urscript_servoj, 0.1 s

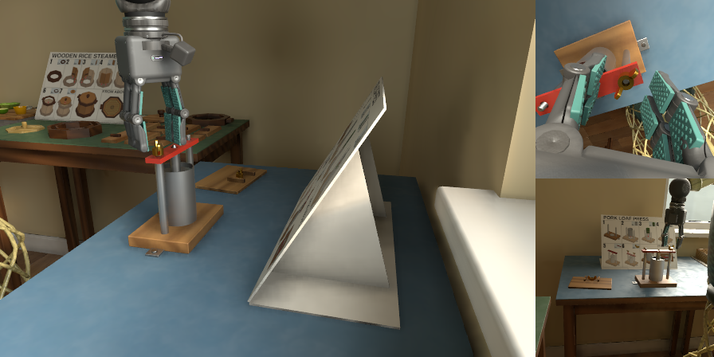R joints 107 33 63 128 -90 -67 -40, 534 -27 190, 1 1 -100, -74 -67 -2, 50. Torso joints 697. Base. Camera 739 -646 329, -5 95 -32, 100 5 0
servoj([1.8718, 0.5706, 1.1014, 2.2382, -1.5623, -1.1660, -0.7006])
rq_move(141)
set_torso([0.697])
set_base([0.000, 0.000, 0.0000])

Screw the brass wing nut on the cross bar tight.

servoj([1.8700, 0.5718, 1.1068, 2.2396, -1.5612, -1.1742, -1.1446])
set_torso([0.695])
